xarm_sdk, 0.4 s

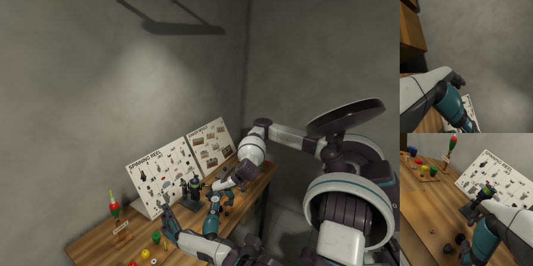R 579 153 48, 3 0 -100, 95 30 3, 25, tips 24 27 133, 25 90 135, 9 54 93. L 451 531 409, 69 -72 12, -72 -65 24, 119, tips 21 14 152, 30 -130 154, 6 -130 154. Base. Camera 170 866 817, 54 -73 -41, -81 -58 -3
right.set_servo_cartesian([579.4, 152.7, 48.2, 178.2, 0.3, 107.2])
right.set_gripper_position(177)
right.move_thumb(23.7, 27.0, 133.2)
right.move_index(24.7, 89.8, 135.4)
right.move_middle(8.8, 54.4, 92.9)
left.set_servo_cartesian([450.7, 530.7, 408.7, 62.6, -74.5, 70.1])
left.set_gripper_position(850)
left.move_thumb(21.5, 13.6, 151.9)
left.move_index(29.9, -129.7, 153.6)
left.move_middle(5.8, -130.2, 154.5)
base.move(0.0, 0.0, 0.0)

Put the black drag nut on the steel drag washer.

right.set_servo_cartesian([580.2, 151.9, 38.8, 178.2, 0.2, 107.2])
right.move_thumb(23.8, 26.6, 133.7)
right.move_index(24.6, 89.9, 135.4)
right.move_middle(8.8, 54.4, 93.0)
left.set_servo_cartesian([450.4, 530.7, 408.8, 62.5, -74.5, 70.3])
left.move_thumb(21.3, 13.5, 151.9)
left.move_index(29.9, -129.5, 153.6)
left.move_middle(5.8, -130.1, 154.5)
base.move(-0.1, 0.0, 0.0)
